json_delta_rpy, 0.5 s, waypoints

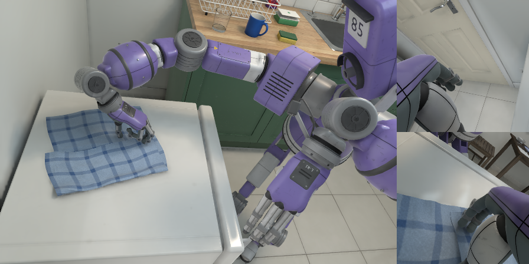R 461 -453 865, -1 2 -100, -60 80 2, 58, tips 15 11 124, 24 83 125, 6 83 125, -10 40 66. L 531 -34 1069, 0 0 -100, -100 0 0, 96, tips 15 12 123, 21 -106 124, 4 -106 125, -13 -107 122. Camera 872 -68 1510, -64 -29 -71, -59 77 23

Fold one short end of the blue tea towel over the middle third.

{"right": {"position": {"x": -4.9, "y": 2.9, "z": -2.1}, "rotation": {"roll": 0.2, "pitch": 0.2, "yaw": 3.0}, "grip": 0.75, "thumb": {"thumb_x": 0.3, "thumb_y": -9.4, "thumb_z": 0.0}, "index": {"index_x": -0.1, "index_y": 8.9, "index_z": 0.0}, "middle": {"middle_x": 0.0, "middle_y": 6.8, "middle_z": -0.1}, "ring": {"ring_x": 0.0, "ring_y": 0.0, "ring_z": 0.3}}, "left": {"position": {"x": 0.1, "y": -0.2, "z": -0.1}}}
